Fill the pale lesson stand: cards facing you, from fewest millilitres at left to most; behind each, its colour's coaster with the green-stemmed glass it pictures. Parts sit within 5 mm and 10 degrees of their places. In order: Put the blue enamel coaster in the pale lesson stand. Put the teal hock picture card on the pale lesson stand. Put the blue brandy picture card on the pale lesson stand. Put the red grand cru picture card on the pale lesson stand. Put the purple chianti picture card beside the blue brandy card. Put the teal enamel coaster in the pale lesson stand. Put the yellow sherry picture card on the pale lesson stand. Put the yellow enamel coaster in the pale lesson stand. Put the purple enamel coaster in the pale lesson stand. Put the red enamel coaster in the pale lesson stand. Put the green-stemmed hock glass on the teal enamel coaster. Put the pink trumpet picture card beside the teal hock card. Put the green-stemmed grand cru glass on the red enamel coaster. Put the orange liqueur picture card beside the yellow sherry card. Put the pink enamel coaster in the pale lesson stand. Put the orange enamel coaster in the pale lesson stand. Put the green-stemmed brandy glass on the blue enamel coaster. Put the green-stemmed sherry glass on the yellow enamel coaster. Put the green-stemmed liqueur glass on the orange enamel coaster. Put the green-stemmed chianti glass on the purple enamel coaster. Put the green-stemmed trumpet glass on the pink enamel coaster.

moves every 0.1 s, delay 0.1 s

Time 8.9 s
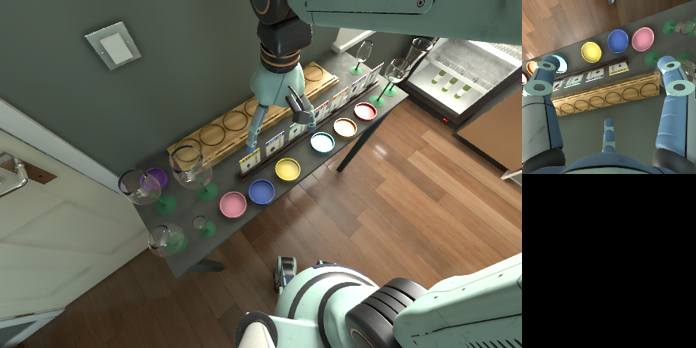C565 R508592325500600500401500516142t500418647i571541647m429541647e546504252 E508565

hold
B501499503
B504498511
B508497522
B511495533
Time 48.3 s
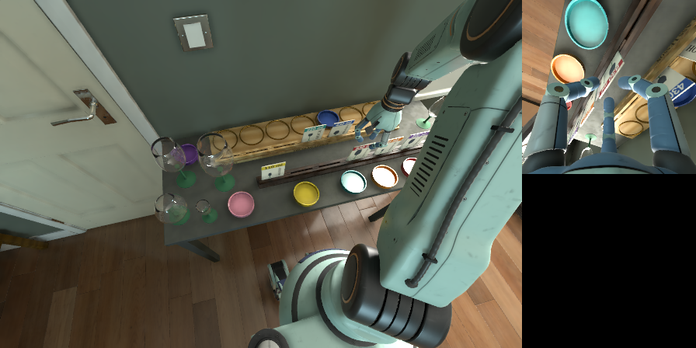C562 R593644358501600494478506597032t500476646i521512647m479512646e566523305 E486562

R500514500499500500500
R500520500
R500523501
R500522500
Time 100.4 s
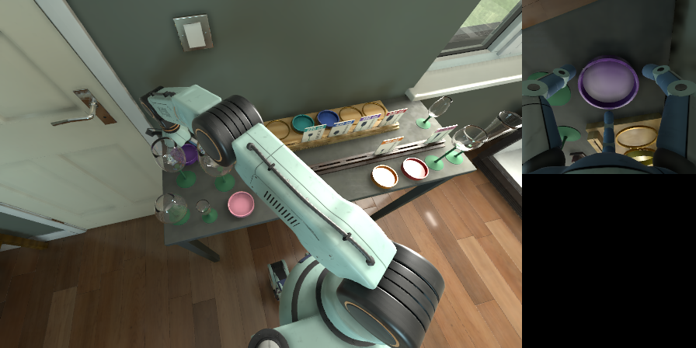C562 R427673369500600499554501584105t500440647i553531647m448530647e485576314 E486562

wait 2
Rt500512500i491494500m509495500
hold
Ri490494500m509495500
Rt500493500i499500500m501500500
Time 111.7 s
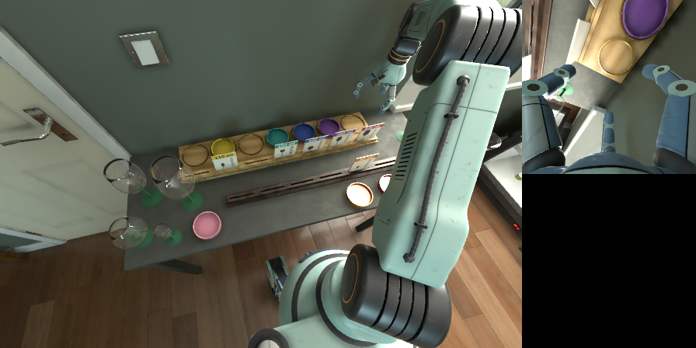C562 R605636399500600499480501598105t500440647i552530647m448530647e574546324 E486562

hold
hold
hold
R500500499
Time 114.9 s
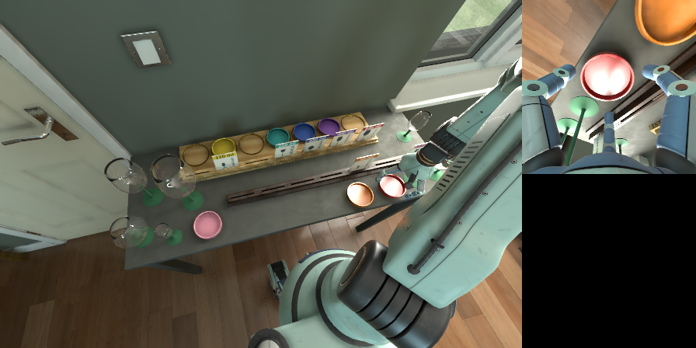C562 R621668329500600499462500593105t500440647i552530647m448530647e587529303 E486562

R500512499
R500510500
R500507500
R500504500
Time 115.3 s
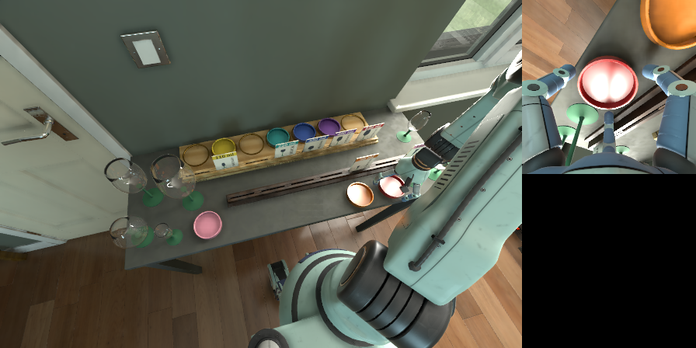C562 R621673329500600499462500593105t500440647i552530647m448530647e589533305 E486562

hold
hold
hold
Rt500512500i490494500m510494500
hold
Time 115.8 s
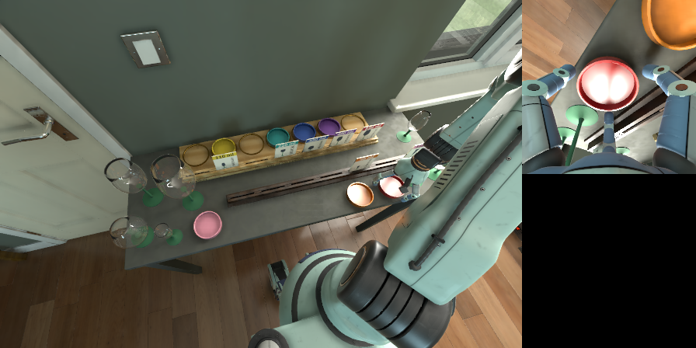C562 R621673329500600500462500593100t500442647i550529647m450529647e590533305 E486562

Ri490494500m510494500
Rt500496500i498498500m503499500
Rt500503500i489494499m512493499
Rt500512499i480489497m520489497
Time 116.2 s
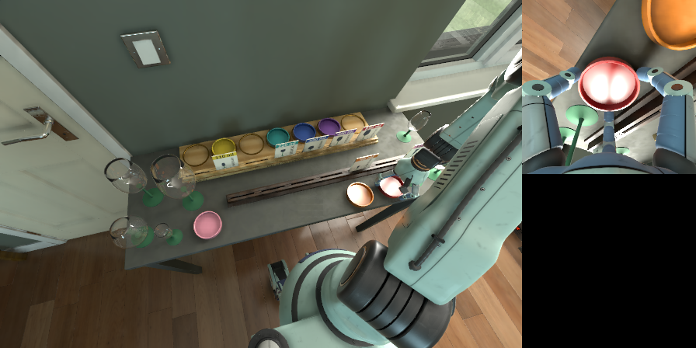C562 R621673329500600500462500593089t500447647i545525647m455526647e590533305 E486562

R500496500t500515498i477488495m523487495
R500490500m523489495
R500480501
R499469502i478489496
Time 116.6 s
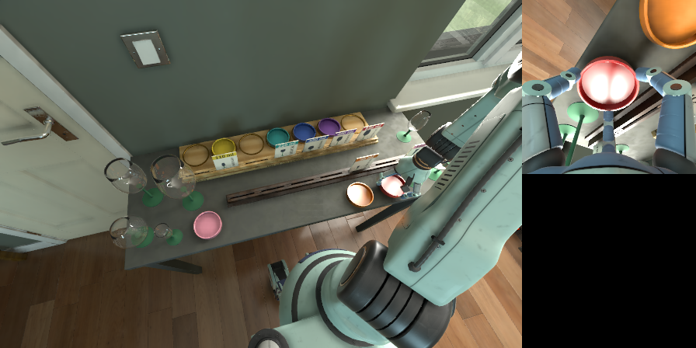C562 R621670329500600499462500593085t500448647i544524646m456524647e589532304 E486562

R498459507
R496453513500501500500
R494453520500502500500
R492455528499502500500
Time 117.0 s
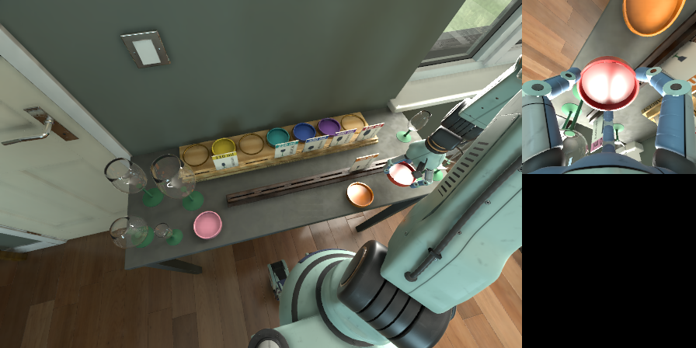C562 R620652333500600500463500593085t500448647i544524646m456524647e581523298 E486562

R490461536500502500500
R488469541500503500500
R487476546500503500500
R485482550500503501500
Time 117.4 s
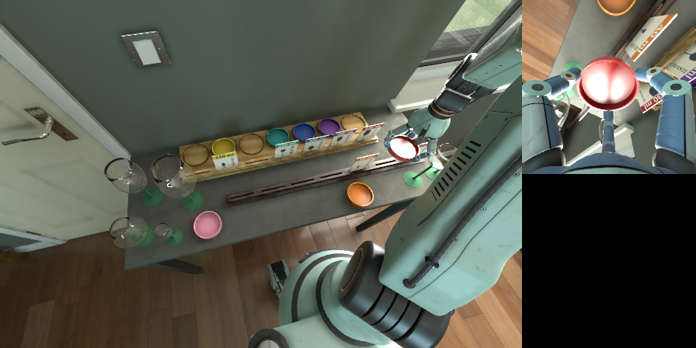C562 R616636350501600499467501594085t500448647i544524646m456524647e574519296 E486562

R485488551500504501500
R485493552501504500500
R485499552501503500500
R484505552501503500500
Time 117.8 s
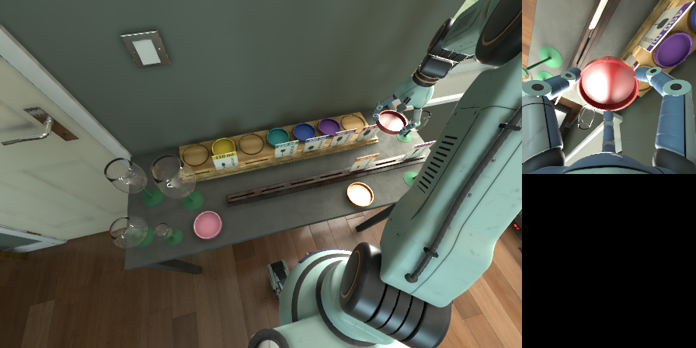C562 R610631372500600499472501596085t500448647i544524646m456524647e572525305 E486562

R485513549501503500500
R486522546501503500500
R489533540501502500500
R491542531501502500500
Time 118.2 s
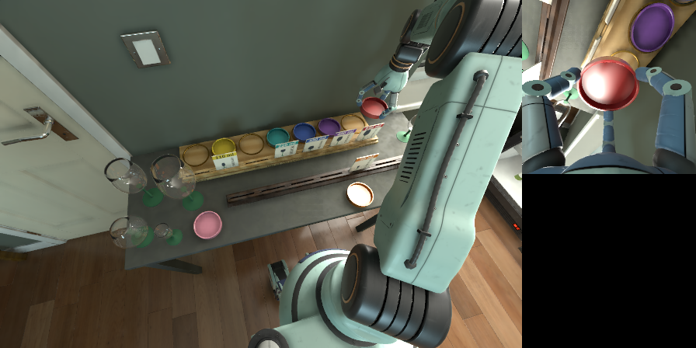C562 R604638393500600499476501597085t500448647i544524646m456524647e572539319 E486562

R494546521
R497545512501501500500
R499539506
R499530502
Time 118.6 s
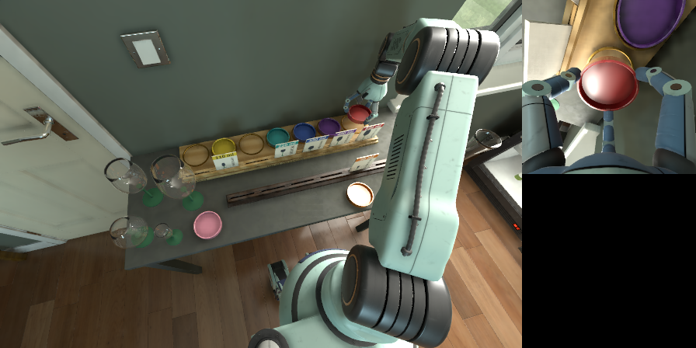C562 R601658402500600499479501598085t500448647i544524646m456524647e573555329 E486562

R500520500
R500513500
R500507500
R500503500
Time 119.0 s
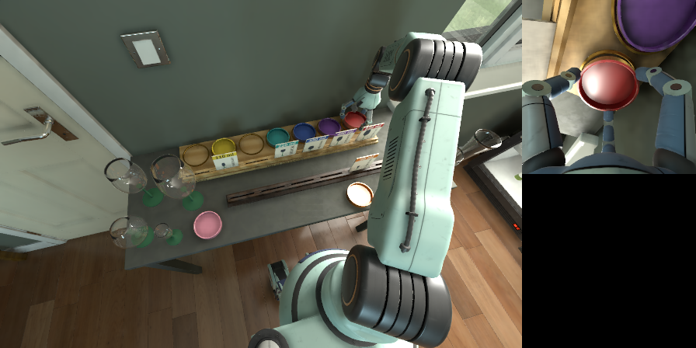C562 R601666402500600499478501598085t500448647i544524646m456524647e574561332 E486562

hold
R500501500
Ri477490496m523490496
hold
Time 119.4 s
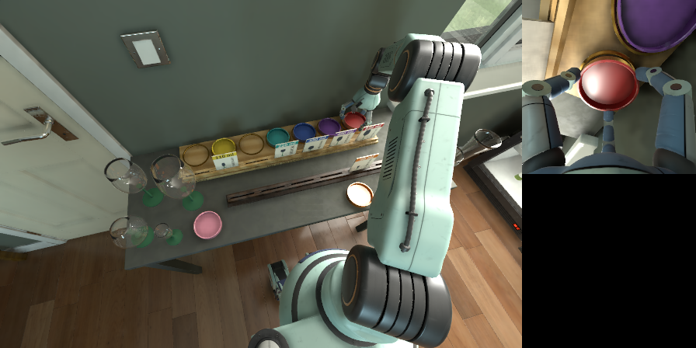C562 R601667402500600499478501598085t500448647i544524646m456524647e574561332 E486562

hold
R500500499
R500501499
R501503500
R500503500
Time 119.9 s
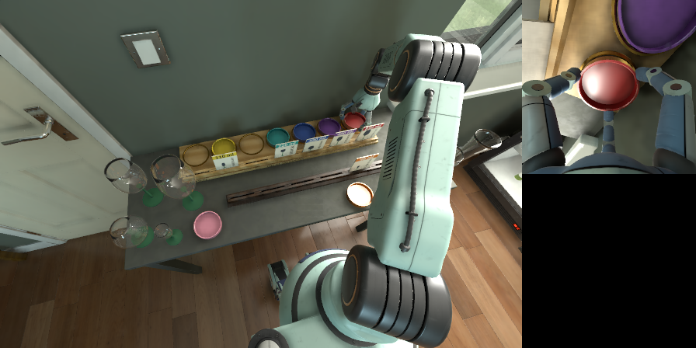C562 R601667402500600499478501598085t500448646i544524646m456524647e574561332 E486562

R500503500
R500503500
R500504500
R500503500
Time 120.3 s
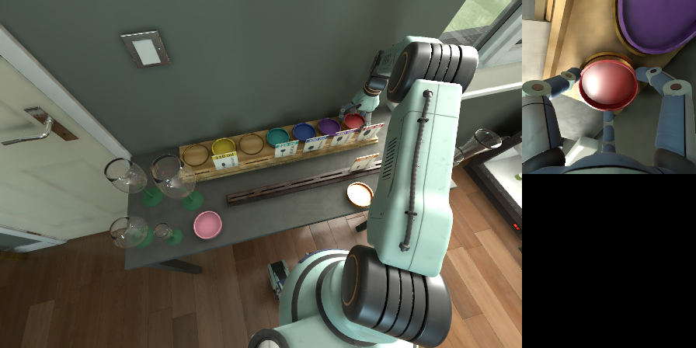C562 R601669402500600499478501598085t500448646i544524646m456524647e574562332 E486562

R500502500
R500501500
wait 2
Rt500507500i488495499m512495499
R500500500t500499500i500500501m500500501
Rt500498500i502501500m498501500
R500500500t500496500i503502500m497502500
Rt500491500i508505500m492505500
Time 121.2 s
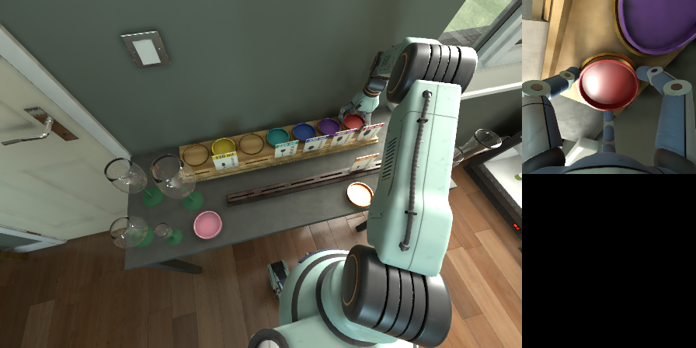C562 R601669402500600499478501598090t500446647i546525647m454525647e575563332 E486562

R500499500t500493500i507505500m493505500
R500494500t500497500i504504500
R500488500
R500479500
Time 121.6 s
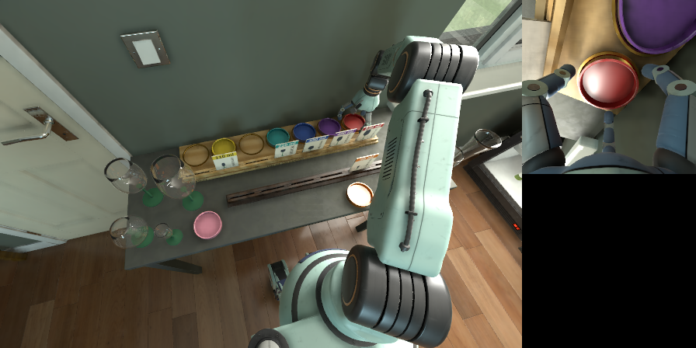C562 R601667402500600499478501598105t500439647i552530647m447530647e574562332 E486562

R500470500
R501458499
R503452496
R506450491500499501500
